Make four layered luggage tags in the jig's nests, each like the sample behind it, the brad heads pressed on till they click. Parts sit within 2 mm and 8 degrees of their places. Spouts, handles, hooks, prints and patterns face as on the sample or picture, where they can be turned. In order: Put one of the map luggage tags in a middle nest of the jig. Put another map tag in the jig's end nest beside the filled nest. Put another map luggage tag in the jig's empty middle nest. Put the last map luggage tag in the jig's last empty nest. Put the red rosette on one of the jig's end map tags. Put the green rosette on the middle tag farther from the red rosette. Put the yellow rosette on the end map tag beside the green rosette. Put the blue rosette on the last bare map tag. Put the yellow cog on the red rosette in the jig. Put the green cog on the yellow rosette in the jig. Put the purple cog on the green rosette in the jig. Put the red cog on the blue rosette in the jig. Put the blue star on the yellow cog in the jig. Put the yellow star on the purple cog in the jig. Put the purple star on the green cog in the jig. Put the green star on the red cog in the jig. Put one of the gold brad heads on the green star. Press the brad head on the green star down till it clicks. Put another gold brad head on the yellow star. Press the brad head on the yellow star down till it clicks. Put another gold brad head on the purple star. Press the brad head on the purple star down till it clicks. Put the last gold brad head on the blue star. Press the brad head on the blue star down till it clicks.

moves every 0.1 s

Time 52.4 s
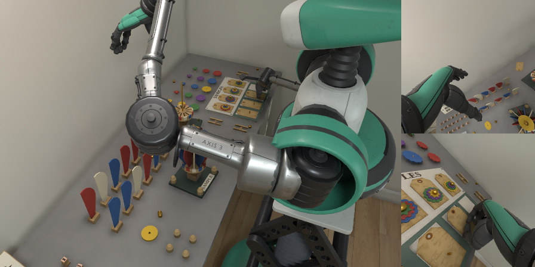C543 R575737579502600509515491598000t518537606i519552608m507544567r490541560l479540554e621671484 L464606448500600500592500461096t515512623i521394624m504394625r487393622l472396602e481600363

R499504501
R499504501
R500503500
R502502500501500499500
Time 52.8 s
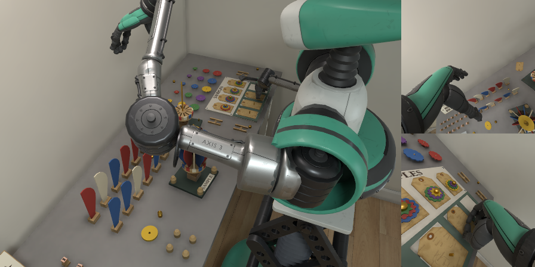C543 R574738580502600508515492599000t518537606i519552608m507544567r490541560l479540554e620671484 L464606448500600500592500461096t515512623i521394624m504394625r487393622l472396602e481600363

R504501501502500498500
R503501501502500498500
R502501500502500498500
R501501500
